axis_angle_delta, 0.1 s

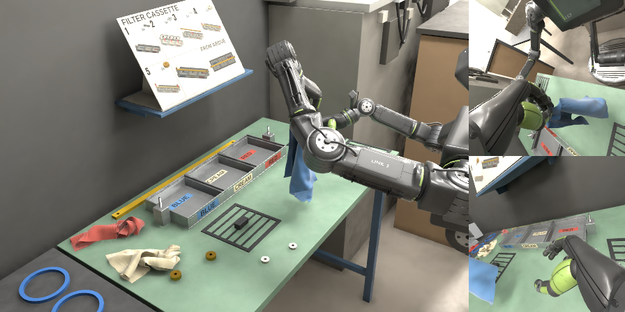R 554 -192 136, 5 87 -50, 100 -6 -1, 51, tips 15 14 125, 24 80 125, 6 80 125, -10 40 66, -21 39 60. L 500 60 346, 26 -9 -96, 65 75 11, 0, tips 15 -45 121, 23 -56 124, 7 -55 124, -10 -43 56, -22 -42 51. Base. Camera -14 1237 915, 48 -74 -48, -85 -52 -5

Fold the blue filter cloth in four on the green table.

right position: -0.2 0.9 -0.2; rotation: 0.88 -0.14 0.45 3.3; gripper: 5.0; thumb: 0.0 0.1 0.0; index: 0.0 0.1 0.0; middle: 0.0 0.1 0.0; ring: 0.0 0.0 -0.1; little: -0.1 0.0 0.0
left position: -0.2 -1.9 -0.5; rotation: 0.24 -0.24 -0.94 5.9; thumb: 0.4 -1.8 -0.9; index: -0.2 1.2 -0.5; middle: -0.2 0.9 -0.5; ring: 0.0 0.0 0.1; little: 0.0 0.0 0.0
